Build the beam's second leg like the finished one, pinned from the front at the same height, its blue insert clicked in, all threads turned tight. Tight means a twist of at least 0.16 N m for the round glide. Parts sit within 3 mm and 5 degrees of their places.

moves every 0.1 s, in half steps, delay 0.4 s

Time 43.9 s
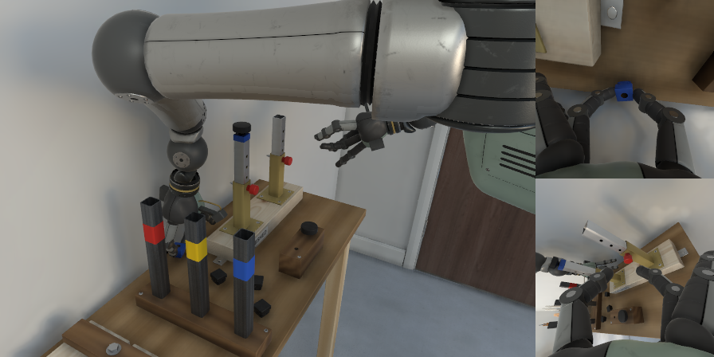C528 R541597487408538512537571560033t500474645i523601630m500524646r477602630e670529497 L461639437486599507461501408022t500520645i523400631m500481647r477402633e471525370

Li500507505r500507504
L501494498t500481492i500504503m500528487
L503474495t500470485i500503502m500543474e499482502
L508452492t500464478i500501501m500550463r500505502
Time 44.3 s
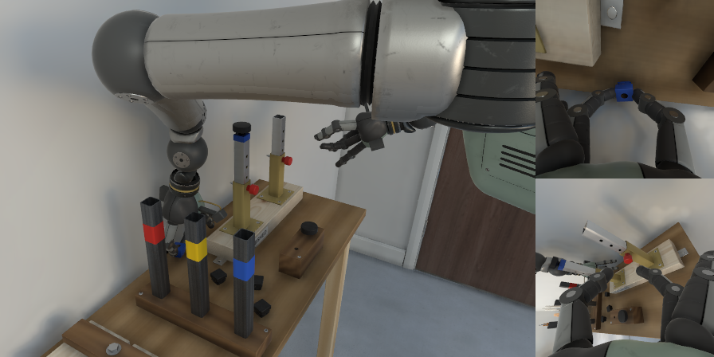C528 R541597487408538512537571560033t500474645i523601630m500524646r477602630e670529497 L461639437486599507461501408020t500519645i523405636m500481646r477408638e471525370

L523430479500504500500i500500499r500505503
L540416466500506500500i500501500m500550463r500506503
L553412458500506500500
L560418456500506500500i500505503m500551462
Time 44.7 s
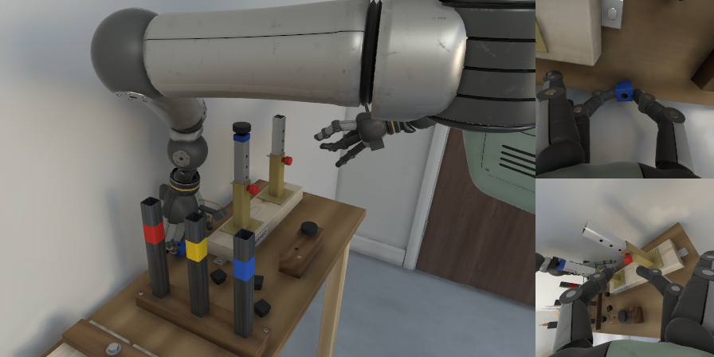C528 R541597487408538512537571560033t500474645i523601630m500524646r477602630e670529497 L461637436486599507460501408019t500519645i523411640m500482646r477415642e470523369

L567424458498506499500i500506503e495460468
L572428459498506499500e500456479
L576430466498506501500
L576432475500506500500t500466480i500504502r500501500e507454502
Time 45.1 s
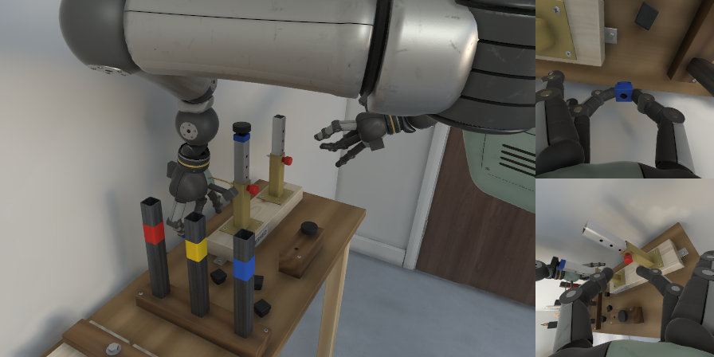C528 R541597487408538511537571560033t500474645i523601630m500524646r477602630e670529497 L468620430485599508457501410018t500517644i523413641m500481646r477421645e468514360

L573436492499506498500e512446520
L565440511498506499500e522434544
L556446538498506499500e529436560
L551446563500506500500e534448569
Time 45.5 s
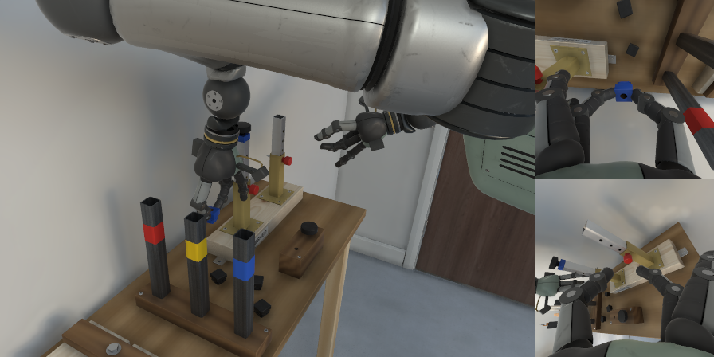C528 R541597487408538511537571560033t500474645i523601630m500524646r477602630e670529497 L483605422486599508453501412018t500517644i523419644m500481646r477421645e467505354

L549444578500506500500e544446577
L543446581500506500500e552444575
L541444588500506500500e554452574
L537448589500506500500e551470571
